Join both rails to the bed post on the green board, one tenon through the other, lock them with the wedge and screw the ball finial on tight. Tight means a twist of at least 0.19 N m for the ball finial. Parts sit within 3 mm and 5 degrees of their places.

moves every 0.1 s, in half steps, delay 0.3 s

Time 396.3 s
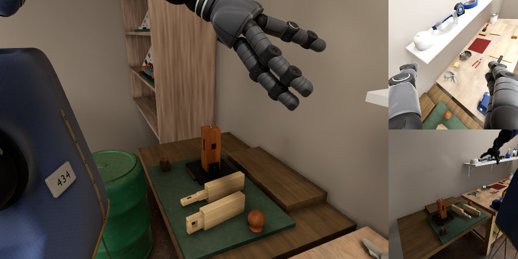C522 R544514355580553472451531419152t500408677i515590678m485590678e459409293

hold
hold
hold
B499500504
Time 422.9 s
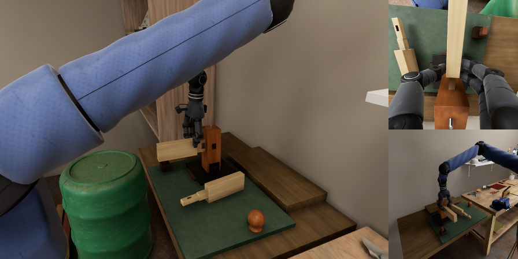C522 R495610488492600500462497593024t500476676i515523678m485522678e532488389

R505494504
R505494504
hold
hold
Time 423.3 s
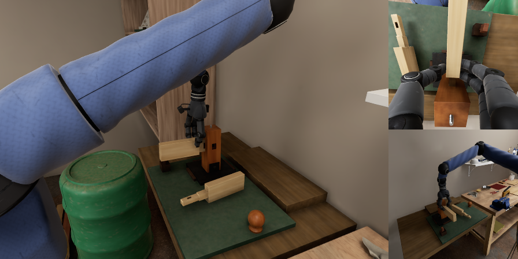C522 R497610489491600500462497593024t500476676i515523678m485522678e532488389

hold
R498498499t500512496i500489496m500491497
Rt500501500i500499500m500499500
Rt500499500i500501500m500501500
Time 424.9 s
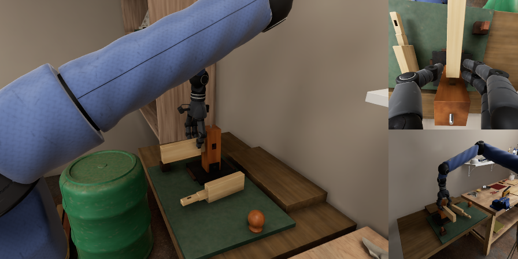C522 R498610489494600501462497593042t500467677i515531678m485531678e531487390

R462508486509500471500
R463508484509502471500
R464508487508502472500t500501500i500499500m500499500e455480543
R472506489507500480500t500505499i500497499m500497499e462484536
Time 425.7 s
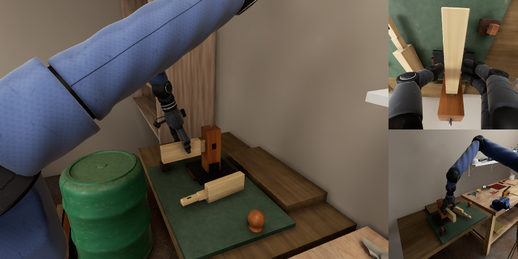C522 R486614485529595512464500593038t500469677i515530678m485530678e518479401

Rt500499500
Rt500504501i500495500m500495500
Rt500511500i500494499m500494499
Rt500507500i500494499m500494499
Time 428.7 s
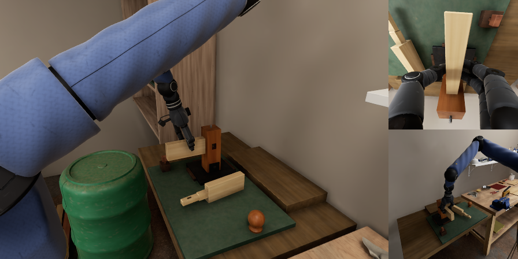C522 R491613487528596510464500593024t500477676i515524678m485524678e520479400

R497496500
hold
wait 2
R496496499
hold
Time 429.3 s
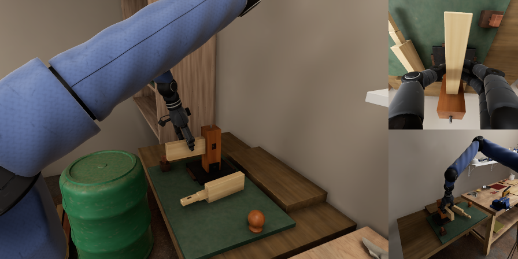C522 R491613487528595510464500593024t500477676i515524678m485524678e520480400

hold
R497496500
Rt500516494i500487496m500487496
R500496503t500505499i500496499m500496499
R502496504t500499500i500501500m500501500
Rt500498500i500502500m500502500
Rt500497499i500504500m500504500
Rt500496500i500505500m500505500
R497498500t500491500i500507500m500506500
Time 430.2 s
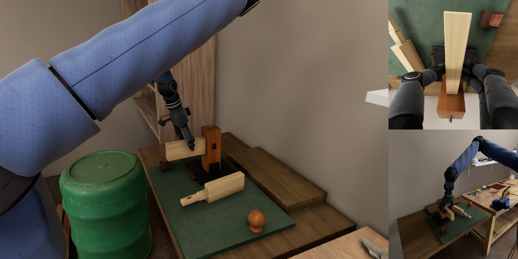C522 R491613487528595510464500593026t500476677i515524678m485525678e520480400

Rt500493500i500505500
Rm500503500
hold
hold
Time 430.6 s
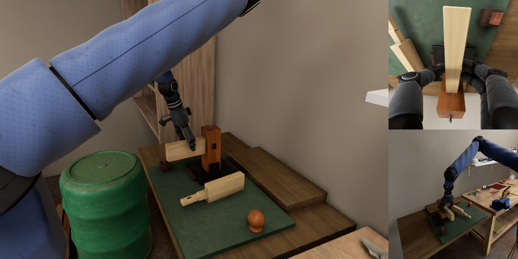C522 R491613487528595510464500593036t500471677i515530678m485530678e520480400

hold
R496498499
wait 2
R497496500t500499500i500501500m500501500
R491484498t500493500i500507500m500507500
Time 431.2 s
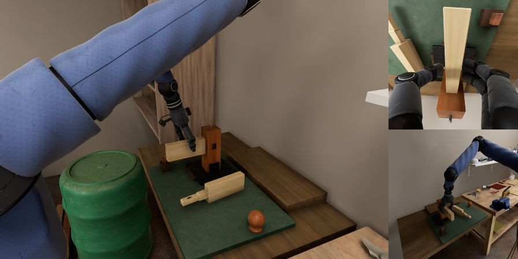C522 R491613487528595510464500593044t500466676i515532678m485532678e520480400

R487470494
R482452493500496500500
R482440490500490500500e494464476
R489444488500472497500
R499454486500452494500
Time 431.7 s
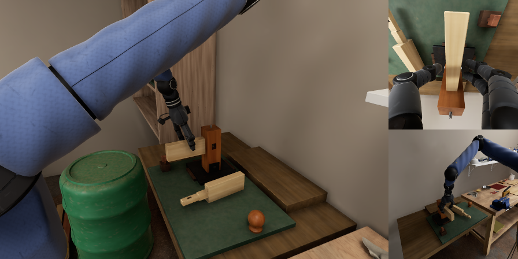C522 R490610487528595511464500593054t500461676i515537678m485537678e519478399

R506468484498444493500
R510476485498444493500e523482446
R510480485497444492500e520484449
R510482485494444492500e522488450
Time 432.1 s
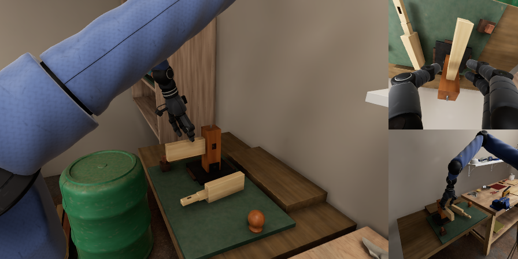C522 R488599484528595516446501584058t500459676i515539678m485539678e520470391

R511488484494444492500e525496453
R511490484494444492500e525498453
R516492482492444491500
R516496482491444489500
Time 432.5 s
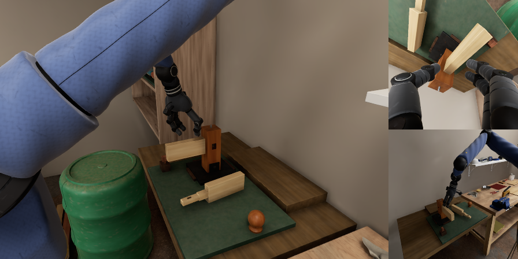C522 R491595481524594525416508554058t500459676i515539678m485539678e523465380

R516500482489444491500
R516502482489446491500e520504462
R518504482491446492500e517502462
R518504479490444494500
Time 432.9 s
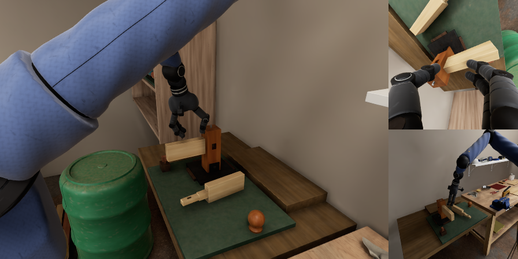C522 R495594477520594529402516514058t500459676i515539678m485539678e528464371

R518506479487444494500
R521512479487444494500
R521514481488444495500e514508478
R523514480487444497500e511506481
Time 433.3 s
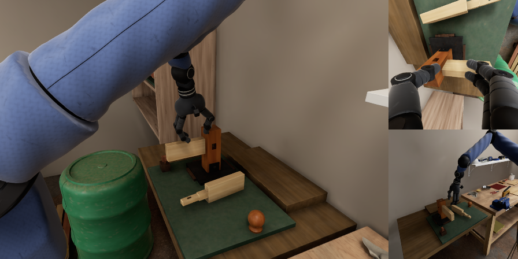C522 R499595473514595529407522472058t500459676i515539678m485539678e531465362

R522516477487446497500e510508485
R521520479487446500500e510510488
R524522478489444501500e523530488
R525522480487444502500e532546490
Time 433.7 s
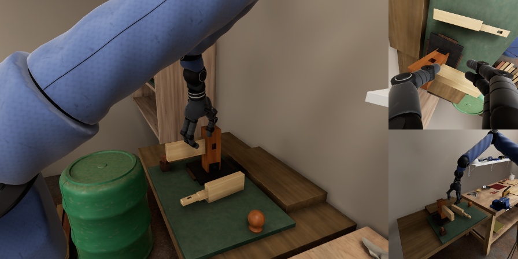C522 R504598468506597523428521434058t500459676i515539678m485539678e533465358

R527526478487444502500
R524528478488444505500e521538503
R524526478489446507500e524544502
R525530477489446509500e519540508
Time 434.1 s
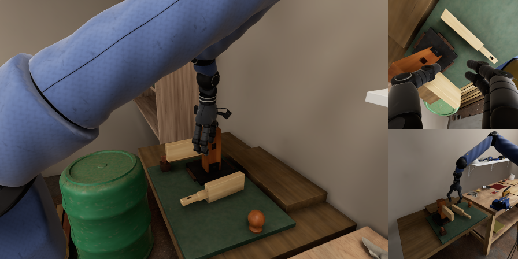C522 R509603464499599517456515411058t500459676i515539678m485539678e537470355

R528530477489444509500e521546513
R527532478490446512500e516544521
R525536480491448513500e509538526
R524536481491452513500e511544528
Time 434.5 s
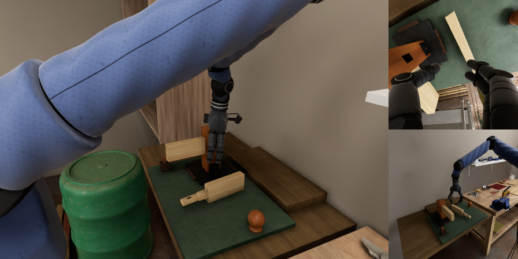C522 R515610458489599504501504400058t500459676i515539678m485539678e541478356

R517542486494464510500e512548529
R511546491496478507500e509540526
R502536494e504526520
R498520499500498500500
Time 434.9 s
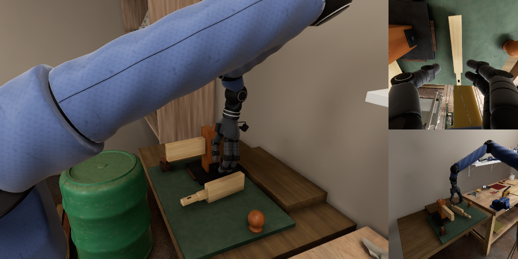C522 R521618453480598491539500408058t500459676i515539678m485539678e544487360

R496508499
hold
hold
hold
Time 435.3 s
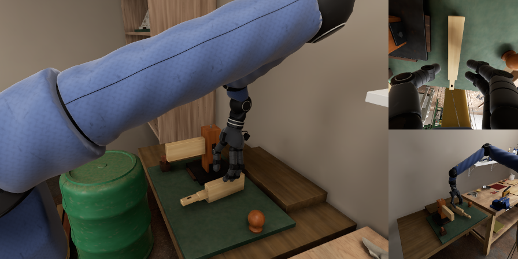C522 R523627451477597488548500412058t500459676i515539678m485539678e546492363

R497500500
R497504500e506518502
R497508500e510530503
R497510500e513534500
R497510500e510528501
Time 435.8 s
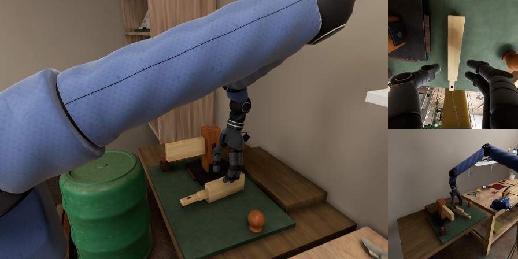C522 R523627451477597488548500412058t500459676i515539678m485539678e546492363

R496508499e505520504
R496506502
R497508500
R497510500
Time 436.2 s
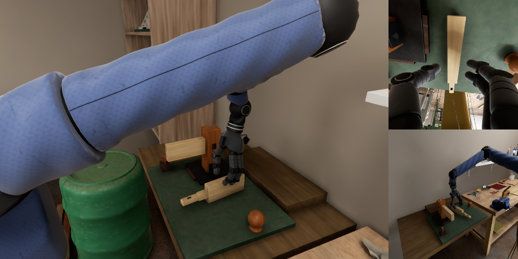C522 R523630451477597488548500412058t500459676i515539678m485539678e548498363

R497510500
R497508500
R497508500
R496508499t500501500i500498500m500498500
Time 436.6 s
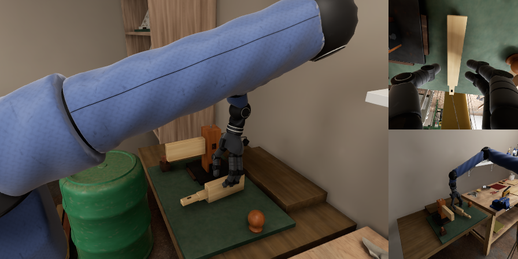C522 R523632451477597488548500412058t500459676i515539678m485539678e548499363

R497508500t500506499i500495499m500495499
R498508499t500501500i500499500m500499500
R497508500t500508499i500494499m500493499
R497508500t500502500i500497500m500497500
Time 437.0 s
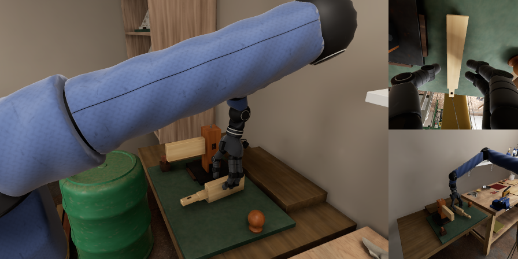C522 R523635451477597488548500412057t500459676i515539678m485539678e549501364

R497508500t500505499i500496499m500496499
R496510499t500510498i500491499m500492499
R496510499t500501500i500499500m500499500
R497508500t500506499i500495499m500494499
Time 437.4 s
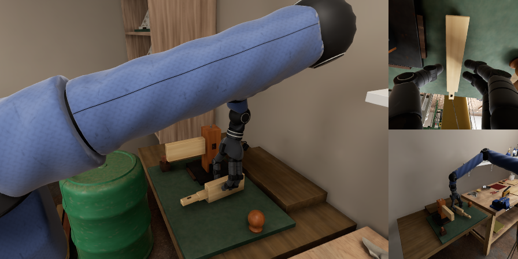C522 R523637451477597488548500412046t500465676i515534677m485534678e549502364

R499508502t500498502i500501501m500500501
R497506500t500507499i500494499m500494499
Rt500498501i500501501m500501501
Rt500498501i500501501
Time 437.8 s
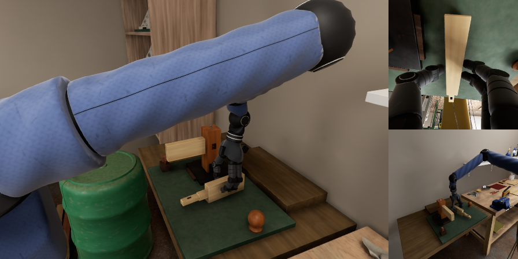C522 R523640451477597488548500412037t500470675i515530677m485530677e549504364

Rm500503501
hold
Rt500507500i500492500m500492500
Rt500502500i500498500m500498500
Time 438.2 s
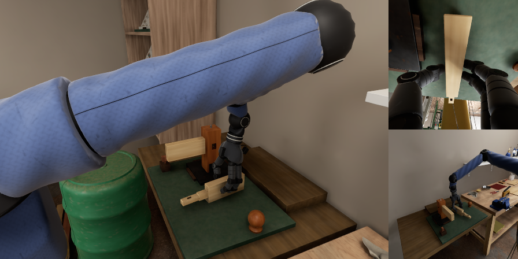C522 R523641451477597488548500412036t500470676i515529678m485529678e549505365

Rt500510497i500493498m500493498
Rt500504500i500495500m500501500
Rt500499500i500496500
Rt500505499i500496499m500495499
Rt500515495i500489496m500488497
Rt500522491i500484494m500483494
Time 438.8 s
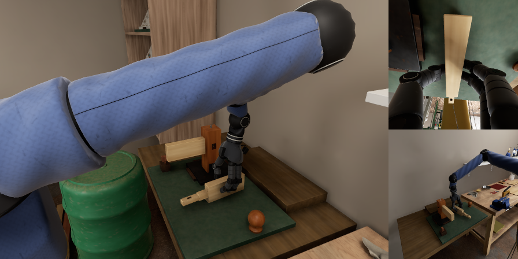C522 R523641451477597488548500412027t500475676i515524678m485525678e549505365

R497492500i500484494
R497482500t500522491i500482494m500483494
R498474499500508500500
R503470497498520499500
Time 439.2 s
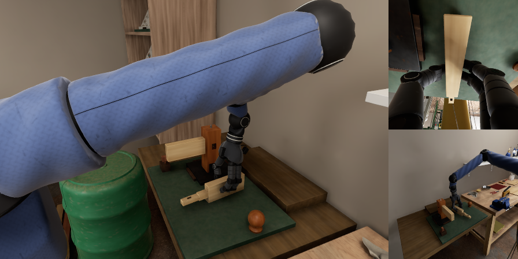C522 R523641451477597488548500412024t500477676i515523678m485524677e549505365

R507468492498532499500
R509470489500542500500
R512472486500550500500
R513472485500556500500e519514435
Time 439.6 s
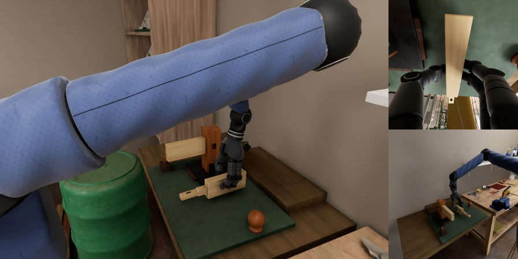C522 R524636451477597490539500408024t500477676i515523678m485524677e550503362

R512468486500558500500e518512433
R510468488500558500500e516514432
R510470488500558500500e515516434
R512470486500558500500e512516434
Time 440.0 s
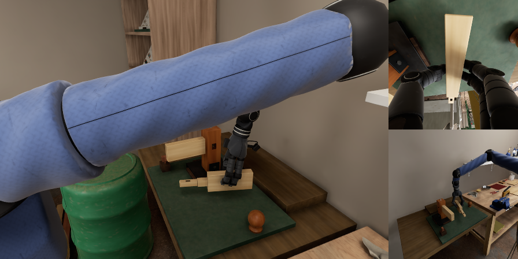C522 R527630448474597499501500400024t500477676i515523678m485524677e554505349

R512468486501560498500e509514437
R512470486500560500500e507512443
R510468488500558500500
R510470488500558500500
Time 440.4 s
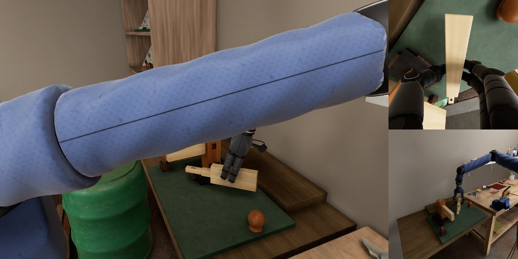C522 R530624445477597511458500409024t500477676i515523678m485524677e557508334

R510470488500556500500
R510474488498550499500
R505476494498542499500e500500479
R500482503500534500500e498496493
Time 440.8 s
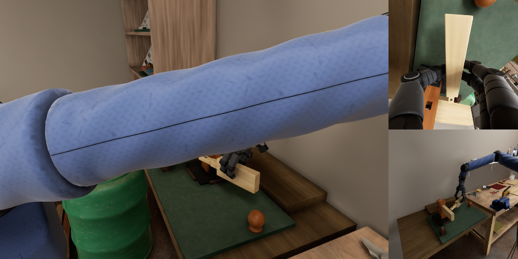C522 R533619443482597519427500432024t500477676i515523678m485524677e558509322

R494486510500522500500
R493492515
R494494510
R496496505
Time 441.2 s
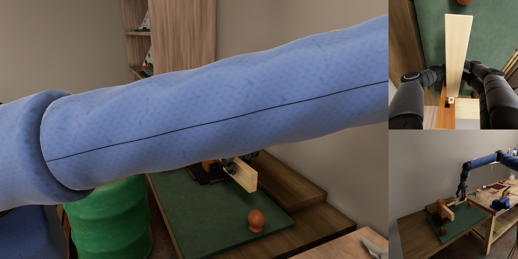C522 R535614442490597524408500462024t500477676i515523678m485524677e557509317

R496496499501500498500
R496496499
hold
R497494503
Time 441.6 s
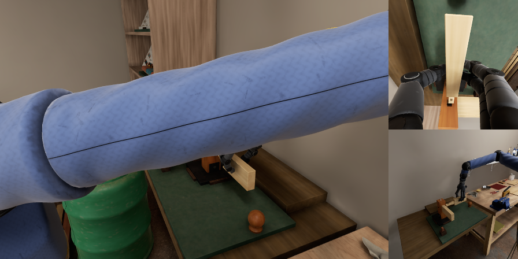C522 R534614444491597524407500463024t500477676i515523678m485524677e557509319

R499494507499502502500
R499494510
R498496511499500502500
R498496509
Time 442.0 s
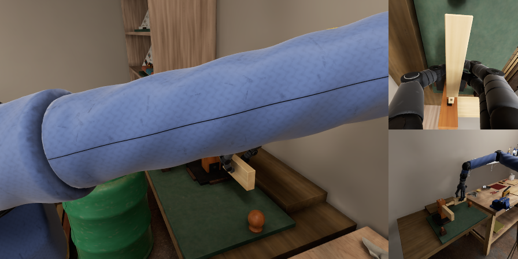C522 R534614444491597524407501463024t500477676i515523678m485524677e557509319

R498494506
hold
hold
R497496500
